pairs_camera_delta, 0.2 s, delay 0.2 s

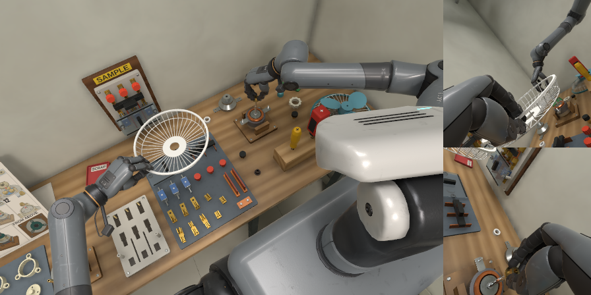R 120 -179 959, 9 50 86, -90 -33 29, 6, tips 17 34 123, 24 58 125, 6 55 125, -13 42 56. L -216 63 793, 50 -12 86, -40 84 35, 0, tips 17 -42 123, 24 -54 124, 6 -51 124, -14 -43 57. Base. Camera 928, -9 -49 -87

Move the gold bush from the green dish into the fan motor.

R: position x=+3 y=+15 z=+28 grip=-6 thumb thumb_x=+1 thumb_y=+11 thumb_z=-3 index index_x=-1 index_y=-6 index_z=-2 middle middle_x=+0 middle_y=-6 middle_z=-3 ring ring_x=+0 ring_y=+0 ring_z=+0 | L: position x=+0 y=+0 z=+0 rotation rx=+0.2 ry=+0.1 rz=-0.1 grip=+1 thumb thumb_x=+9 thumb_y=-46 thumb_z=-32 index index_x=-3 index_y=+32 index_z=-22 middle middle_x=+1 middle_y=+27 middle_z=-20 ring ring_x=+0 ring_y=+0 ring_z=+0 | base forward=+0 left=+0 turn_left=+0.0
